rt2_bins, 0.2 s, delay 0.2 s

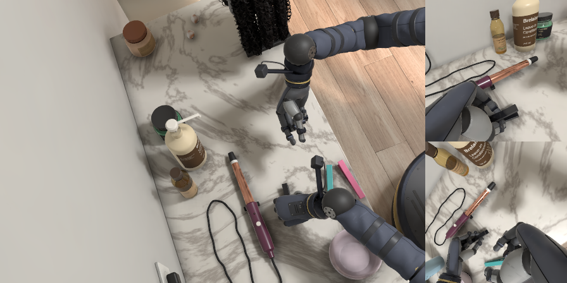R 547 -202 152, 10 92 -39, 39 -39 -83, 18, tips 15 24 124, 15 70 125, 6 44 74, -10 40 66, -21 39 59. L 620 -108 15, -5 -41 -91, -99 13 0, 2, tips 16 -34 124, 16 -57 126, 7 -44 64, -10 -42 58, -21 -41 52. Camera 685 295 1338, 4 -44 -90, -93 32 -20

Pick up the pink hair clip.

0 128 128 128 128 128 128 181 128 126 128 128 130 128 128 128 128 128 128 128 128 128 128 128 128 128 124 128 130 249 127 133 129 127 123 129 128 128 128 128 128 127 128 128 127
